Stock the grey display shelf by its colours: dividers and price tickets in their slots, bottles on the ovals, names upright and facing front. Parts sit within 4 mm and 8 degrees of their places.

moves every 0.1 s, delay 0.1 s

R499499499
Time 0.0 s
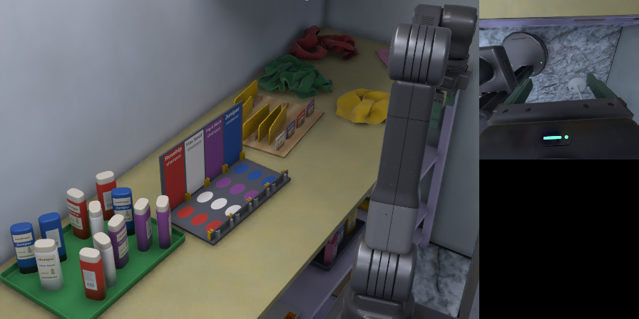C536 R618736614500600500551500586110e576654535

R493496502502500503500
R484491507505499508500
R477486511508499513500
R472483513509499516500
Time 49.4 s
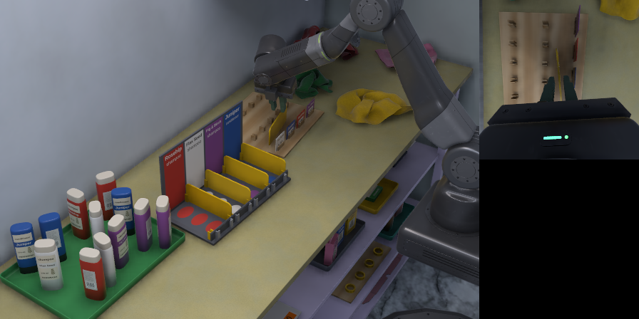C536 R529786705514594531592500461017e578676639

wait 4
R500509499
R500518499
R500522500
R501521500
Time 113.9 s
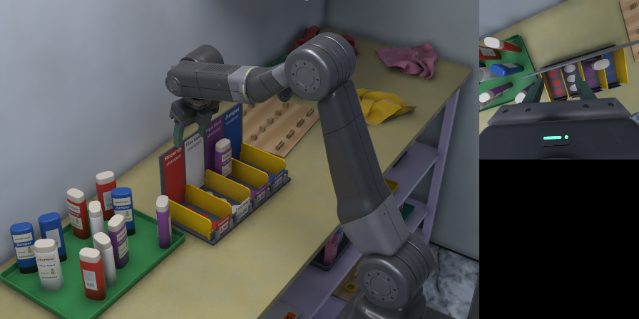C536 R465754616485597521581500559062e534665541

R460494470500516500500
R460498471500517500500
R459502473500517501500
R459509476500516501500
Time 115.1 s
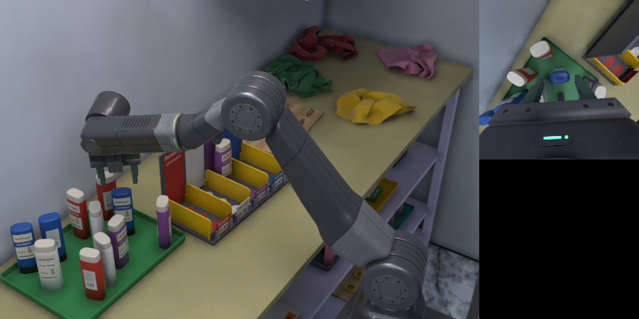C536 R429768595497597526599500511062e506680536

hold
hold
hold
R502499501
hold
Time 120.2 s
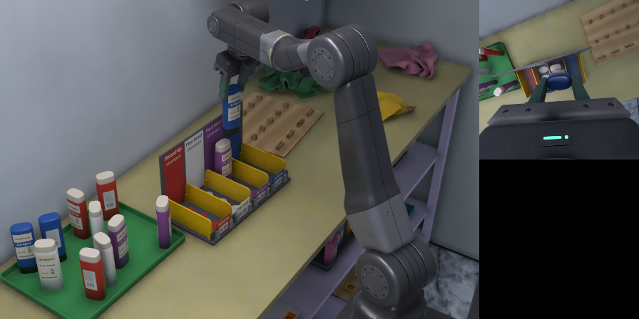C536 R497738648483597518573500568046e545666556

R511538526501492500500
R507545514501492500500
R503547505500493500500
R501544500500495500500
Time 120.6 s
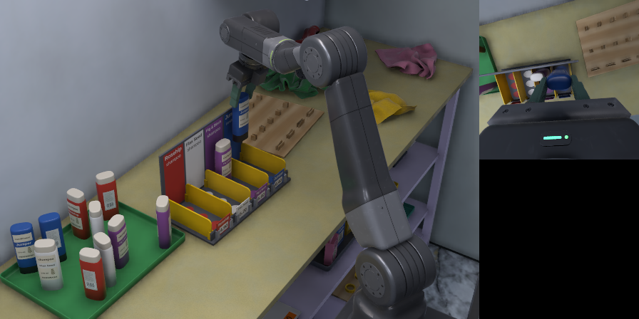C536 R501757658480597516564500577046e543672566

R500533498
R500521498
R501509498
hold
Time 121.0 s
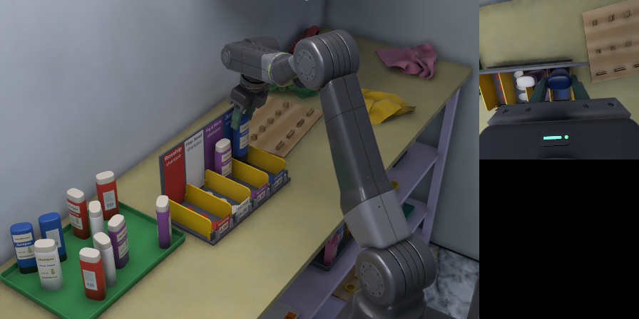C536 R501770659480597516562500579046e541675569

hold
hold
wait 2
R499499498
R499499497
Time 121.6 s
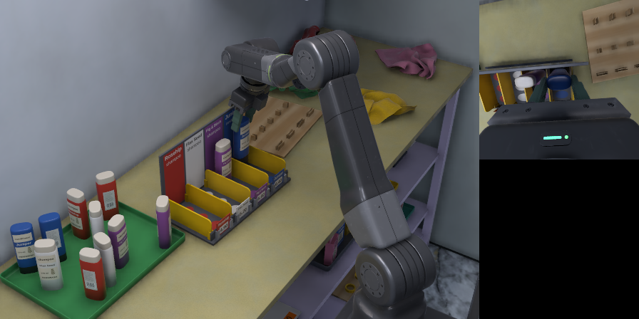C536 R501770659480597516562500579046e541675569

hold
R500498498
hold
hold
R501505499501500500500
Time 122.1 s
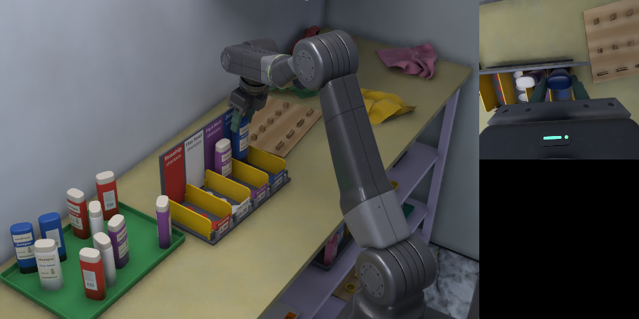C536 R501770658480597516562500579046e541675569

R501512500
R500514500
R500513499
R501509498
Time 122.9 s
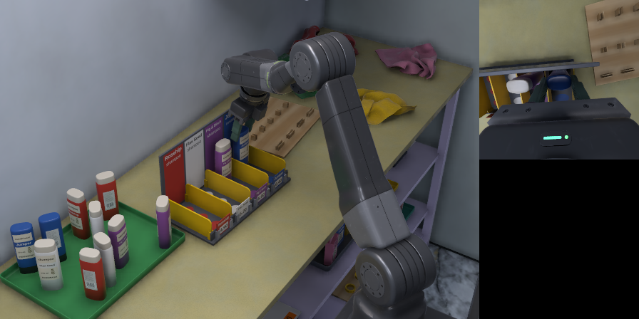C536 R501778658480597516562500579058e540677571

hold
hold
R500497499
R500487499
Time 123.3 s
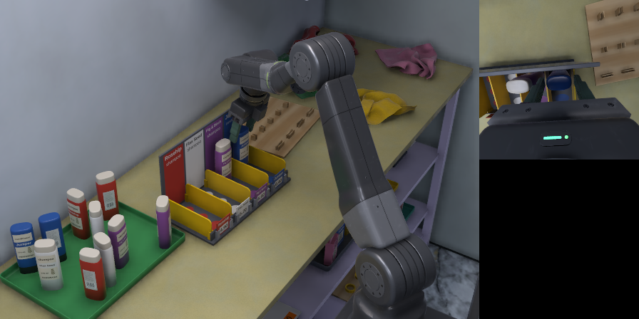C536 R501777658480597516562500579058e540677571

R499476497500500500486
R494465489
R486460480
R477464470
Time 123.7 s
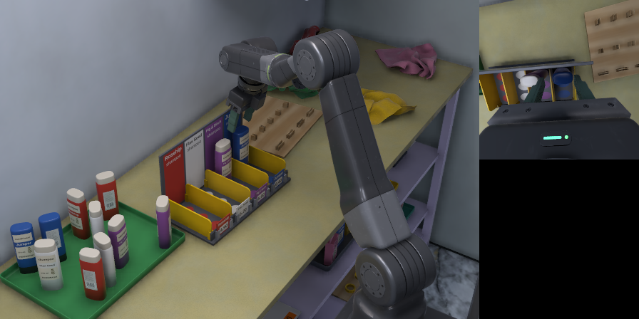C536 R498764654480597516562500579044e542672565

R470473463
R465480461
R461485462
R458491463500497500500
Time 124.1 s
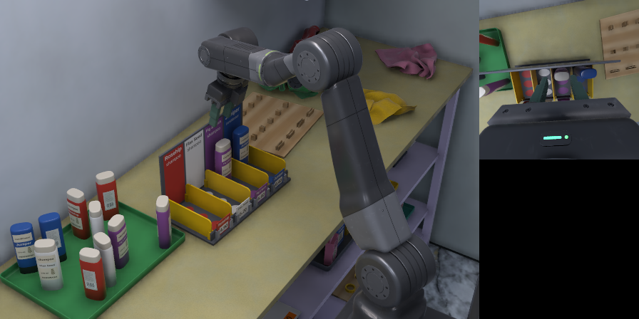C536 R483755638480597516562499579044e539667553

R456493464500494500500
R455495465500489501500
R454496466500485501500
R454497466500484500500
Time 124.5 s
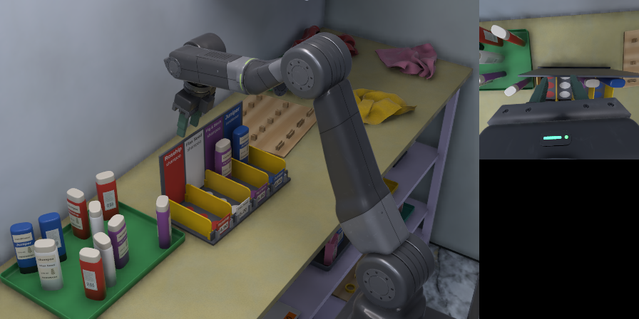C536 R463752623478597513549499587044e532667547

R454498467500484500500
R454499466500484501500
R454500466499484501500
R454501466499484500500
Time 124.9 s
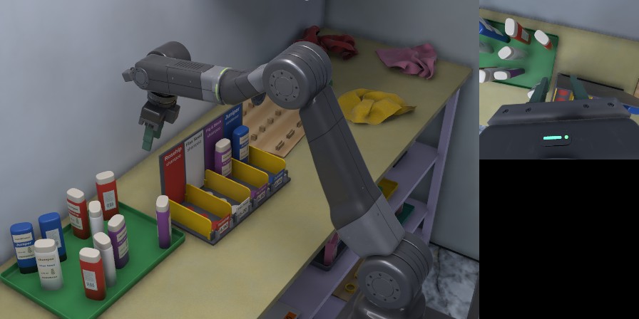C536 R442752608475597507526499597044e523671544

R455503467500484500500
R455503467500484501500
R455503466500484501500
R456505466500484500500
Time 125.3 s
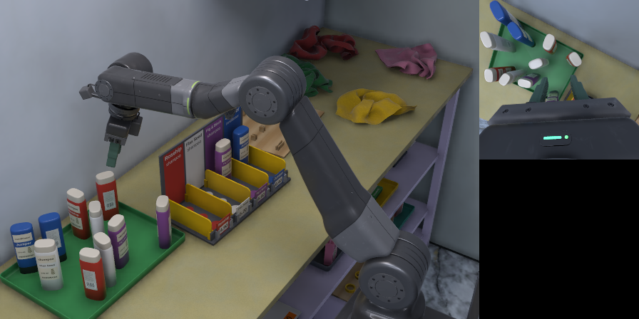C536 R421754593474597501502499600044e511678541

R456507466500484500500
R456509467499484501500
R457512468499484501500
R461517470500485501500
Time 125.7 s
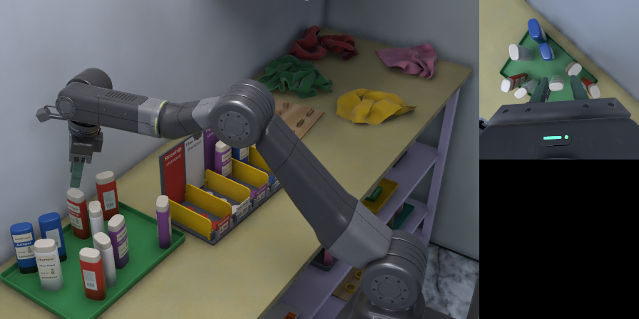C536 R402758579475597494477500597044e497690538

R466521474500486501500
R478520483500491501500
R490518492
R499509498
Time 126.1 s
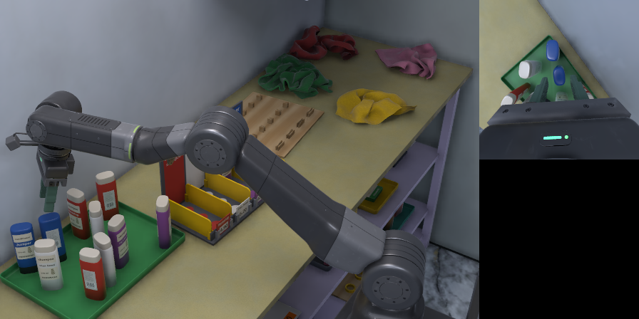C536 R391767571476597491464500593044e489700536

hold
hold
R501499500
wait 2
R502499501
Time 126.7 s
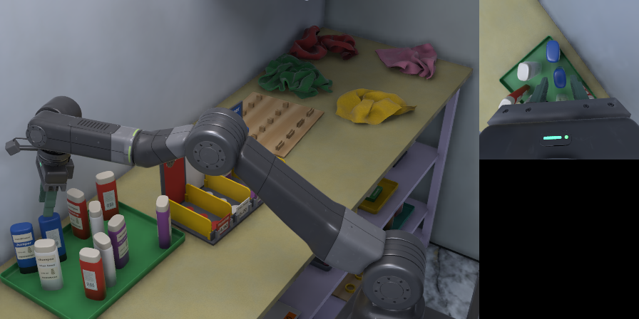C536 R391768571475596491464500593044e489700536

R502499502
hold
hold
hold
R502508500500499500500
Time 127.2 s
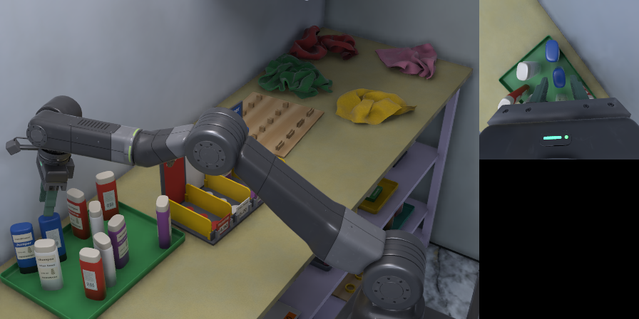C536 R391768571475596491464500593044e489700536

R502518500500498499500
R502524500500498499500
R501522500
R501514500
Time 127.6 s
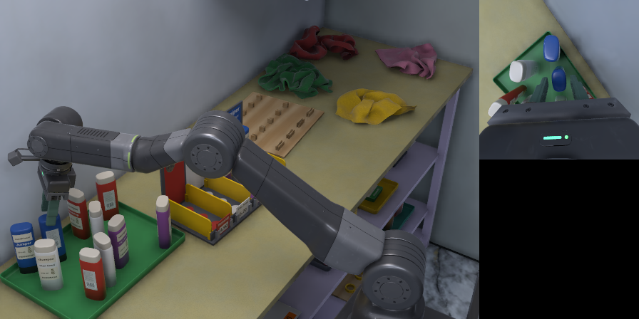C536 R391776571477597490462500593044e488702537

R502506500
R502501500
hold
R501499500500500501481
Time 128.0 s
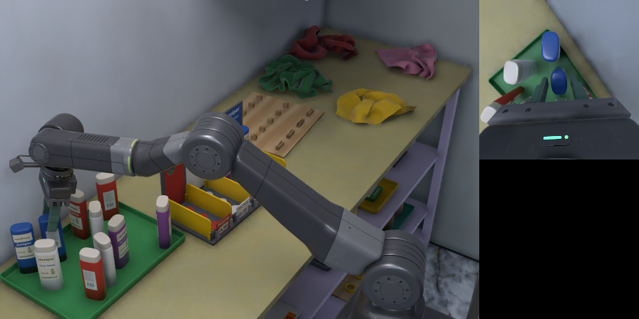C536 R391779571476597490462500593044e487703537

hold
hold
hold
hold
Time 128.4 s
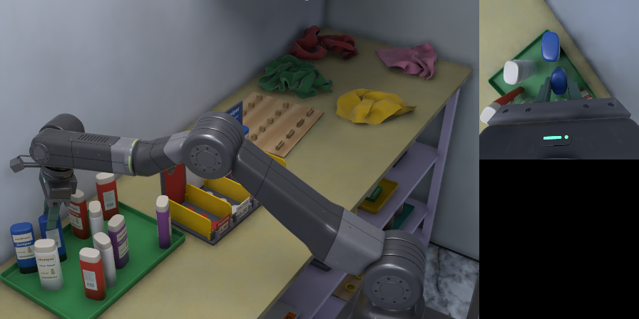C536 R391779571476597490462500592029e487702537

hold
R501499500500500500495
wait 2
R501488500
R501476500500502500500
R502464501500509500500
R503457501500515500500
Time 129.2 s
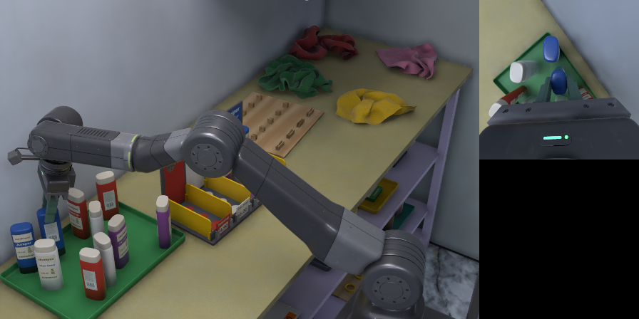C536 R391771571476597492468500595029e489700536

R505453502500518500500
R510454504500519500500
R517457507500518501500
R524460509500518501500
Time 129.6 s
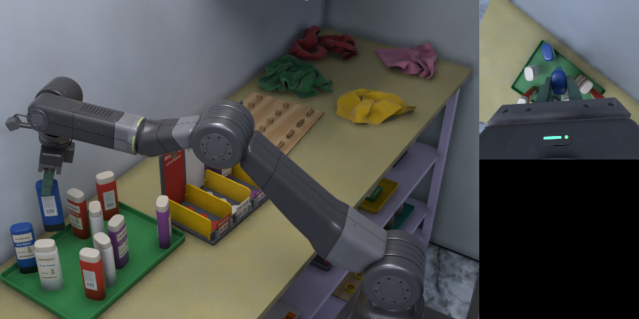C536 R395751573474597499495500600029e494692534

R531465511500519500500
R536472512500519500500
R540479514500518500500
R542484515500518500500
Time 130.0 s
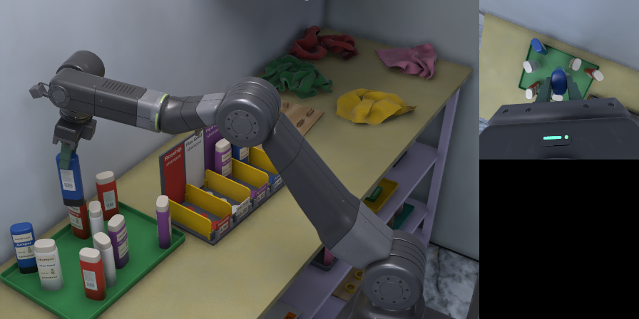C536 R410739578474596506524500597029e507678532

R543488516500518500500
R544490516500518500500
R545492516500518500500
R545494516500519499500
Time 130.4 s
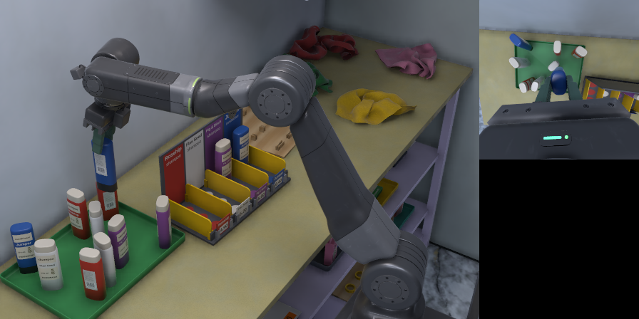C536 R429735585477596513549500587029e522668531

R545495516500519499500
R544497516500518500500
R544499517500518500500
R545501517500519500500
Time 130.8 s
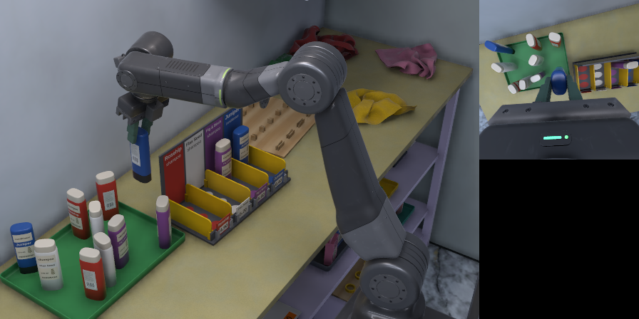C536 R448734593482597519572500569029e534662530

R544502517500519500500
R544503518500518500500
R543505519500518500500
R543506519500518500500
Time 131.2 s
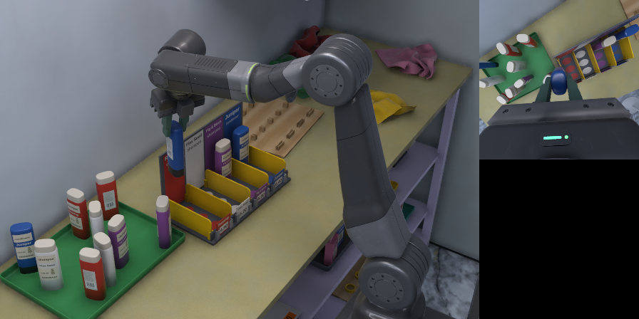C536 R467737601487597523589501546029e543658530

R542506521500518499500
R540507523500519499500
R537508526500519500500
R536509528500518500500
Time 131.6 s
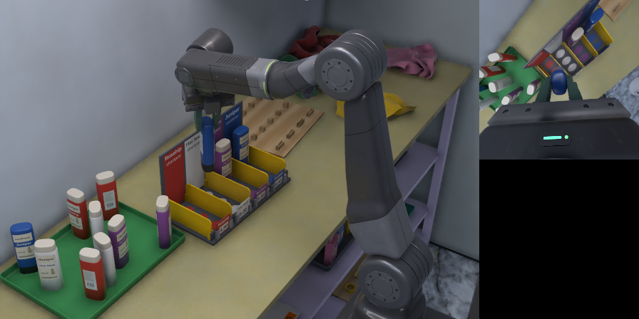C536 R483740610494597525597500523029e547657531

R533509531500518500500
R530510533501519500500
R527511535501519500500
R524512536500518500500
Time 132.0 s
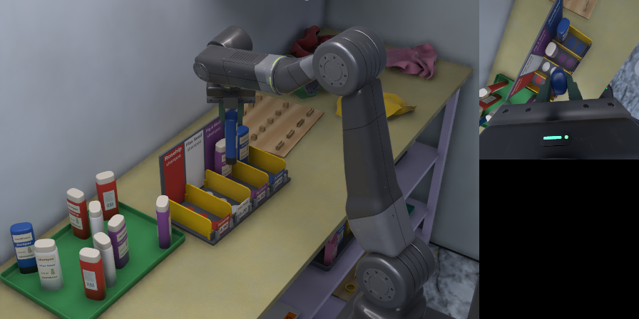C536 R498745627502597526600500490029e547660540

R521514537500518500500
R519516537500518500500
R518520534501518500500
R517525531501518499500
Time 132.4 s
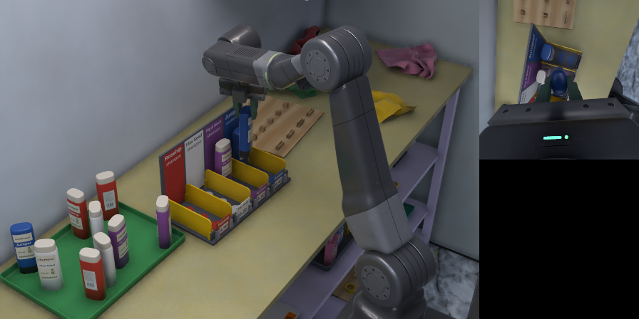C536 R506753643509597524593500463029e542666553

R514531524500518499500
R510534517500517500500
R505528508501513500500
R502519501501509500500
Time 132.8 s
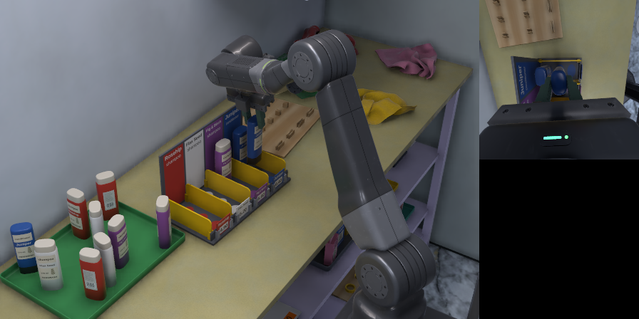C536 R511767652515597521581500442029e538673563

R501509498
R501501498500501500500
R500498498
hold
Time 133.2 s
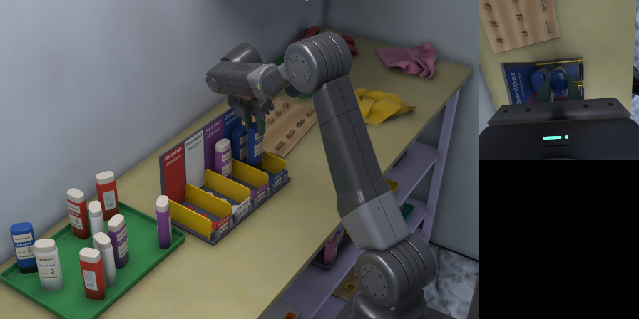C536 R511770652516597520579500438029e537674564

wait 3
R500499498
hold
R500498498
hold
hold
R500505499
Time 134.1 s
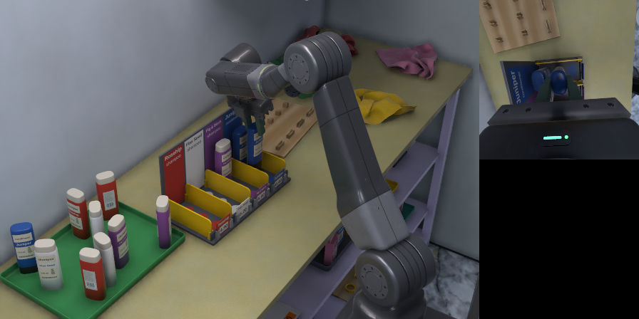C536 R511770651516597520579500438029e537674564

R501512499
R501515499
R500513498
R500508498
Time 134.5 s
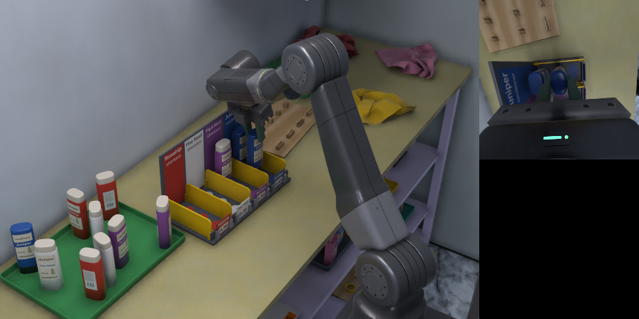C536 R511776651516597520579500438029e536675566

R501504499500500500512
R501501499
hold
hold
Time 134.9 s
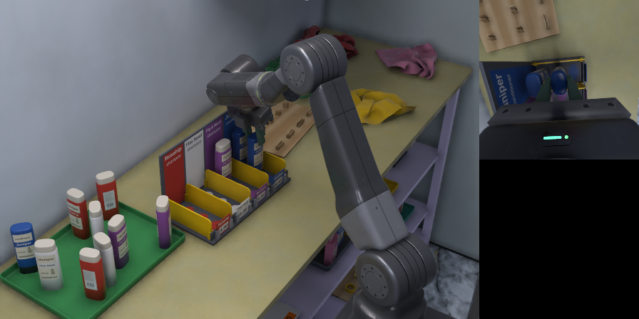C536 R511778651516597520579500438039e535676567

hold
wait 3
R500489499
R499478498500501500517
R494469491500506500500
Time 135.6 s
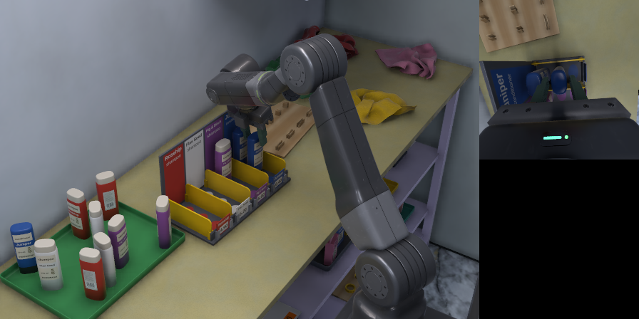C536 R511776652516597520579500438041e536675566

R487466483500511500500
R477471472500515500500
R470478464500517500500
R467484460500517500500
